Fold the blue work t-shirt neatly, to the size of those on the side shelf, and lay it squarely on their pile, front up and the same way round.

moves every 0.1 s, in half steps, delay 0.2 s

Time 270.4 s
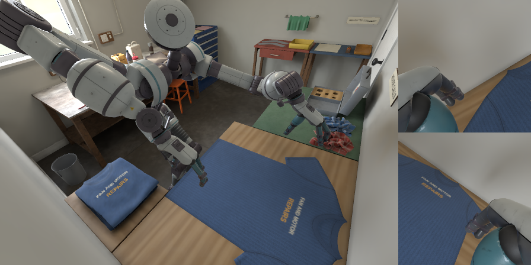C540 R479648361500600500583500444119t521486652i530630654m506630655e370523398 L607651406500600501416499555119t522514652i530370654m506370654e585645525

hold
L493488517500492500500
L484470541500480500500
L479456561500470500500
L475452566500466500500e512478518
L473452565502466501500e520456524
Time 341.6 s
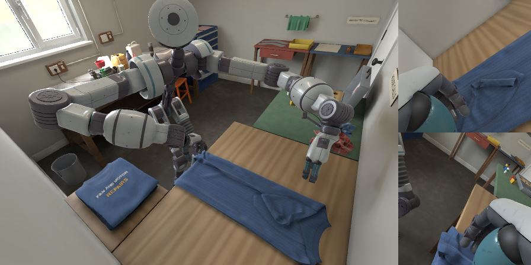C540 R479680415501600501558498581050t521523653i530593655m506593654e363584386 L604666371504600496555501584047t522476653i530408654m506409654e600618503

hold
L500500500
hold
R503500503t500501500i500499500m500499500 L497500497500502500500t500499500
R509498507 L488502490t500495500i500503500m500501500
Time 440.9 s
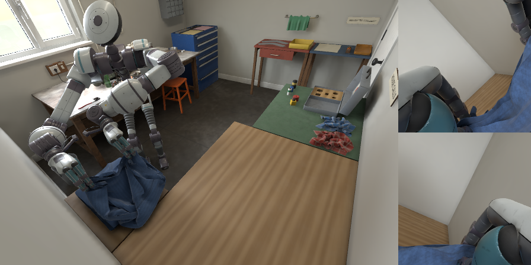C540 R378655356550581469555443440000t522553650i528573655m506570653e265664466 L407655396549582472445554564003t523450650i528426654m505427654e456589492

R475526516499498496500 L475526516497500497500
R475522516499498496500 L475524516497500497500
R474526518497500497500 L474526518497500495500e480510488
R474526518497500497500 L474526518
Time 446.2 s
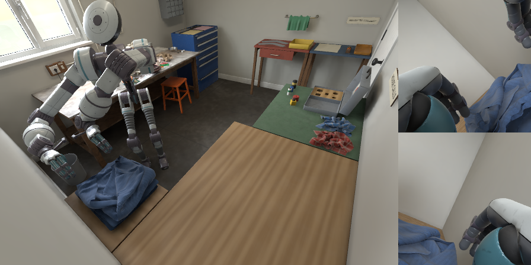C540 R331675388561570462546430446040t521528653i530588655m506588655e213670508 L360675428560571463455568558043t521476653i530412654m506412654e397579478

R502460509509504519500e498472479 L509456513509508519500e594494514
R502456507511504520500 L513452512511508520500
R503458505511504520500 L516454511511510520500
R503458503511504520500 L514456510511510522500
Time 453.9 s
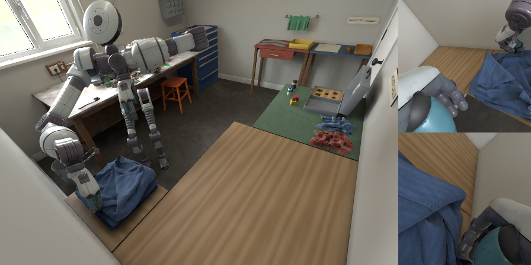C540 R371686353481597482569500428025t522534653i530580654m506580654e279649456 L400634451500600500459500591070t521487653i530397654m506397654e491569531

Rt501511497i500493498m500495499
Rt502521494i500486496m500492497
Rt502526491i499483494m500491496
Rt502521492i499486495m501492497
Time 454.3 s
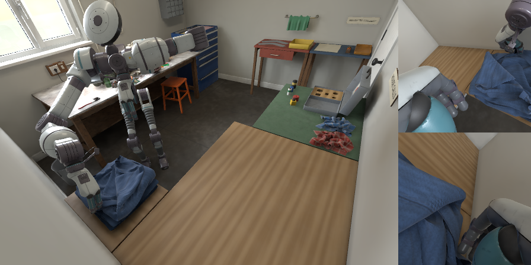C540 R371686353481597482569500428021t522537653i530578654m506577654e279649456 L400634451500600500459500591070t521487653i530397654m506397654e491569531

Rt502517493m501494498
Rt502517493i500487496
Rt502518493i500486495m500493498
Rt502519493i500485495
Rt502520492i500485494m500492498
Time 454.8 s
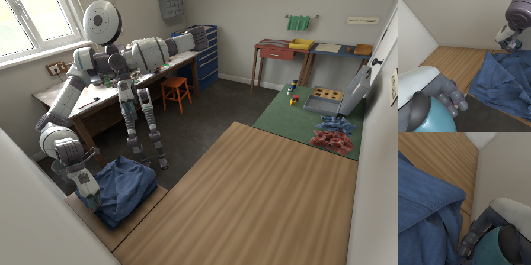C540 R371686353481597482569500428000t523550650i529570652m506571652e279649456 L400634451500600500459500591070t521487653i530397654m506397654e491569531

Rt502521492i500484494
R499494498i500483494m501492497
R500486494498500501500t502522491m501491497
R499472487495500505500t502523490i499482493
R500460484493500509500m500491496
R499456483493500509500t502524490i498482493m500491496
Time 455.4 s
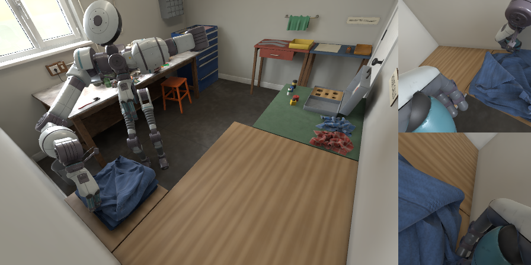C540 R371684353481596481569500428000t523549651i531569654m506569653e279648456 L400634451500600500459500591070t521487653i530397654m506397654e491569531

R500462485494500507500
R500478492t502525490i499482492
R501490496498500501500i500481492m500493497
hold
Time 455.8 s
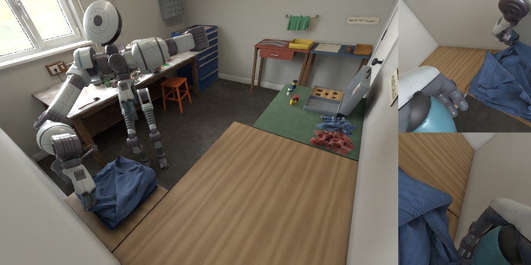C540 R371676349476594477569500428000t523550651i529569654m506566653e281644454 L400634451500600500459500591070t521487653i530397654m506397654e491569531

Rt502525489m501494497
Ri500479491m501495498
Rt502525489
R503498505502498499500
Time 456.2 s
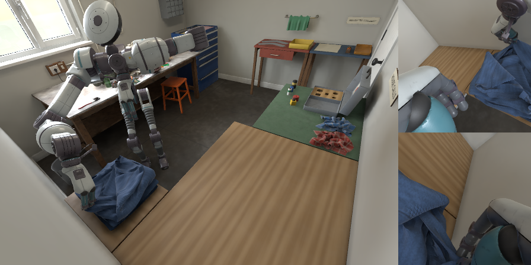C540 R371675349475594476569500428000t523550651i529570654m506562651e281643454 L400634451500600500459500591070t521487653i530397654m506397654e491569531

R509496511505498495500
R515496519509500490500i495480492
R523498527511500489500
R528506535514500485500t503523490
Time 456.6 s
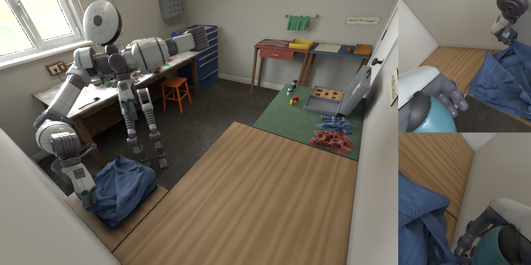C540 R371675350477595478570500428000t523553651i534569654m507559650e281643454 L400634451500600500459500591070t521487653i530397654m506397654e491569531

R532516540517500484500t505524490i500478491e500514506
R530526540516500486500m500498500
R526526532511500489500
R520526526508500492500t503525489i497478491m500497499
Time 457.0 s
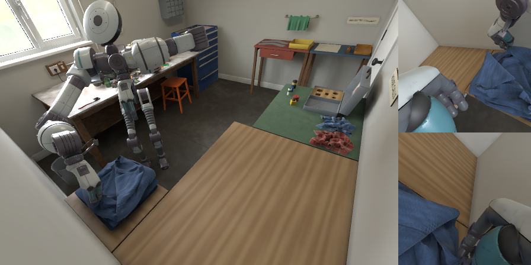C540 R378676357486598487570500428000t520553651i530570655m507559650e282646455 L400634451500600500459500591070t521487653i530397654m506397654e491569531

R514522518506500493500
R507510510t502515493i497486493m500503500
Rt500494500i497502498m499517503
R500500500t500478502i498515500m500524504
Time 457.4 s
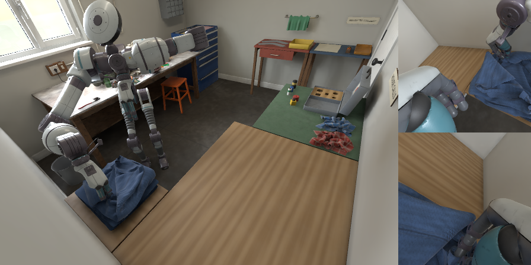C540 R382681363493600493570500428000t522553651i532569655m506558651e282650456 L400634451500600500459500591070t521487653i530397654m506397654e491569531

Rt500474503i498516500m500520503
Rt501480502i499514500m500518501
Rt500493500i500505500m500513500
Rt500499500i500502500m500510500
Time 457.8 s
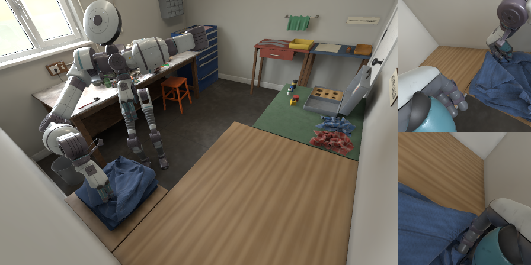C540 R383682363494600494570500428025t521536653i530582655m506579654e282650456 L400634451500600500459500591070t521487653i530397654m506397654e491569531

Rt500501500
Rt500501500i500499500m500502501
Rt500506499i500498499m500501500
Rt501512498i500493499m500497500
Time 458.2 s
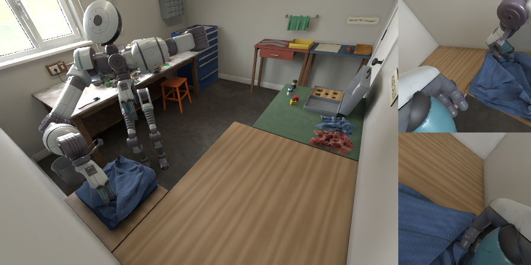C540 R383682363493600494570500428041t521529653i530588655m506592654e282650456 L400634451500600500459500591070t521487653i530397654m506397654e491569531

Rt501518496i500490498m500494499
Rt501517496i500489498m500494499
R500494500t501508498i500494499m500496499 L496502499
R498484501502500499500t499483503i500509502m500499501 L491506493
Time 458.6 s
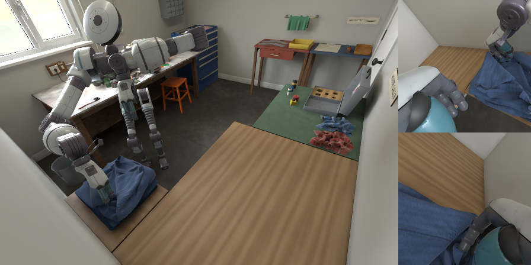C540 R383682363493600494570500428020t522543650i530579653m506588654e282650456 L400634451500600500459500591070t521487653i530397654m506397654e491569531

R494470500t499480504i500512502m500501501 L483512487
R489456501503500497500 L476520481
R482446505503500497500 L468526474500498500500t500499500i499501500m500501500
R470440510505500495500t500496500i500503500m500502500 L461532468
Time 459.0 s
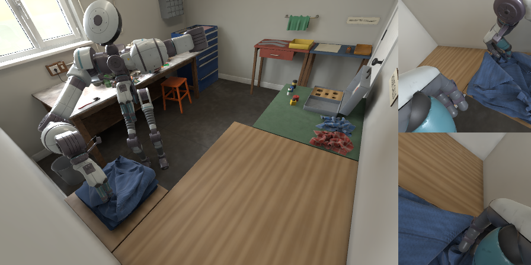C540 R382678363494600495570500428034t522532653i530586654m506587654e282649456 L398636449500600500459500591070t521487653i530397654m506397654e490570528

R455444519505500495500 L454534464t500498500i500502500m500502500e459506447
R440454527505500495500t500496500i500503500m500504500 L452536464
R429466532505500497500e428496513 L452536464500498500500m500501500
R423476537505500497500t500496500i500503500m500504500e420498517 L454536464t501495500i500503500m500501500
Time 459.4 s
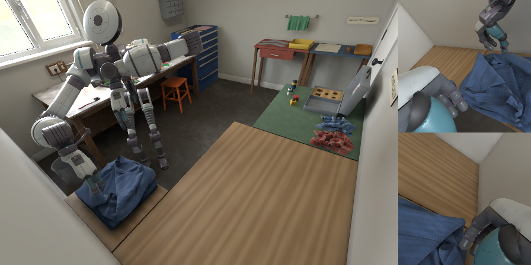C540 R375666367498600497570500428041t522527653i530589654m506589654e276646456 L390642443500600500458500591067t521486653i530399654m506398654e483571519

R420484540505500497500i500503500 L454536464t500499500i500501500
R422492542t500496500i500504500m500503500 L454536464t500497500i500502500m500501500
R424498541 L452536464498498499500t500494500i500504500m500503500e453516453
R425502539t500497500i500503500m500503500 L455536462t500500501i500500501m500501500e454512458
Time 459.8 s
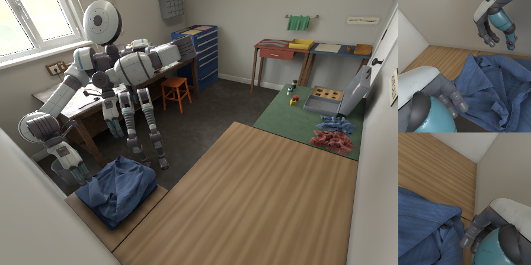C540 R360661375500600499570499428049t521523653i530593654m506593654e260646459 L380650435500600501457499590063t521483653i530401654m506399654e474575508

R429506538t500497500 L456534465t500501500i500500501m500501500
R441508533t500497500i500503500m500503500 L463528471i500499500
R455506527 L471522477
R469504520 L480518484499498502500
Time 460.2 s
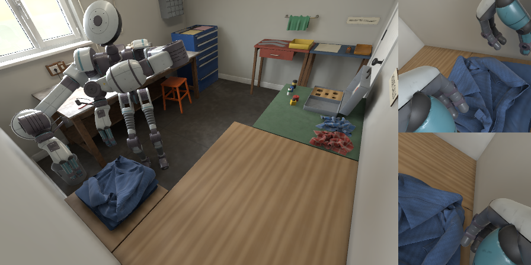C540 R345662383500600499570500428056t521520653i530596654m506596654e245648466 L370657428501600501457500590060t521482653i530401655m506401655e463578499

R480504513t500499500 L487512488
hold
hold
hold
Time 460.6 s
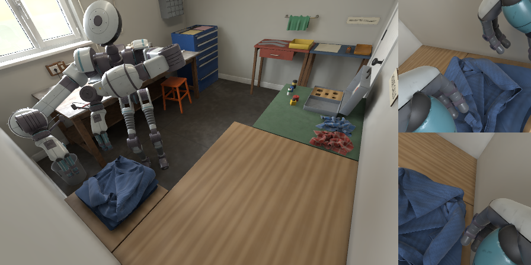C540 R339662387500600500570500428059t521518653i530598654m506598654e237649471 L366660425500600501456499590060t521482653i530402654m506401655e458581495

R500500500 L506508500498496499500t500499500i500501500m500501500
L509518496500490500500t500496500i500502500
L516530494500484500500t501486499i500509499m500505499e493508494
L521538491500478500500t500498500i500502500m500503500
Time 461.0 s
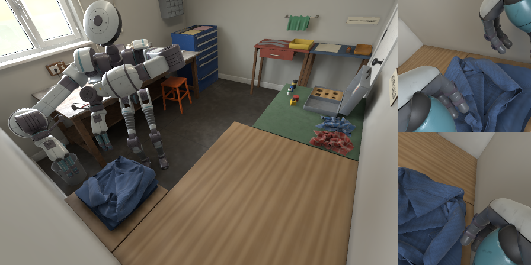C540 R339662387500600500570500428059t521518653i530598654m506598654e237648471 L367661425500600500454500589060t521482653i530402654m506401655e458582495

L527546491500472500500t500498500i500503500m500505500
L530554490501468498500t500499501i500503501m500504501
L530552490501470498500t500497500m500505500
L523546492500474500500t500496500i500505500m500505500e487528488
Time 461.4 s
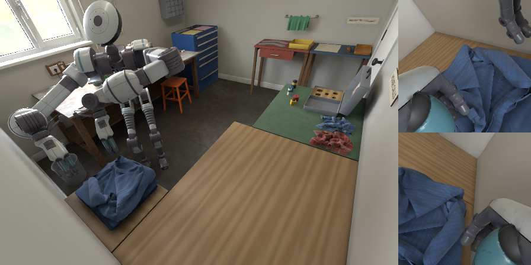C540 R339663387500600500570500428059t521518653i530598654m506598654e237649471 L371669423499600500440499580049t521476653i530407654m506406654e457585493

L516532494500480500500t500496500i500505500m500505500e493514494
L511522497498486499500t500499500i500502500m500501500
L507512498t500491498i500507498m500503499
L504508501501498498500t499500500i500501500m500502500
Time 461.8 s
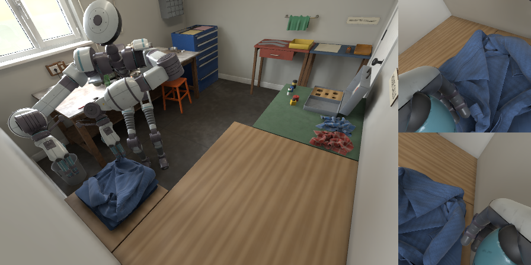C540 R339662387500600500570500428059t521518653i530598654m506598654e237648471 L376678421499600500427499568038t522471653i530413655m506412655e455591491

Lt500498500i500502500m500501500
Lt501492498i500506499m500503499
L500502500t500501500i500499500m500501500
L501512498
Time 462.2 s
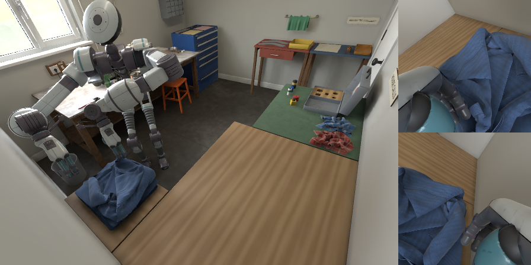C540 R339663387500600500570500428060t521518653i530598654m506598654e237648471 L377679421500600500426500567033t521468653i530416654m506414654e454592491

L499524498
L499528498t500502501
L500522500i500501500m500501500
L498512501i500500501m500501500
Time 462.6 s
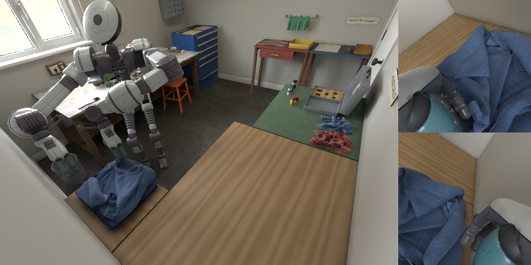C540 R339662387500600500570500428060t521518653i530598654m506598654e237648471 L376682421500600500426500567033t521469653i530415654m506415654e454594490

L495504505t501493498i500504499m500503499
L495500505t502481495i500512497m500506498
L495500505t503471491i500519494m500510497
L495500505t502475492i500516495m500509497
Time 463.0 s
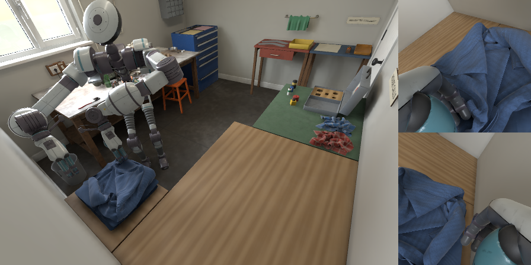C540 R339662387500600500570500428060t521518653i530598654m506598654e237648471 L376684421500600500426500567028t522465652i530418654m506417654e454596490

L495500505i499510497m500507498
L495500505t501487495i499510497m500505499
L495500505t501487495i499512497m500504500
L495500505t502486495i500513496m500504500
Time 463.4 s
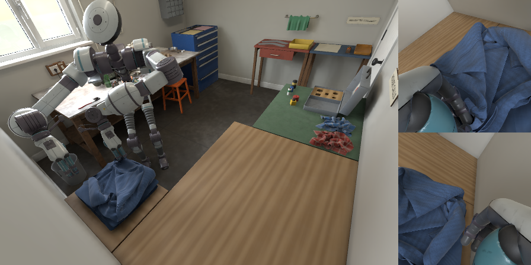C540 R339663387500600500570500428060t521518653i530598654m506598654e237648471 L375684422500600500426500567000t523447648i529428652m506428651e453596490

L495500505t502485495i500514496m500504500
Lt502484494i500516495m500504500
Lt503483493i500517494m500504499
Lt503483493i500518493m501504499
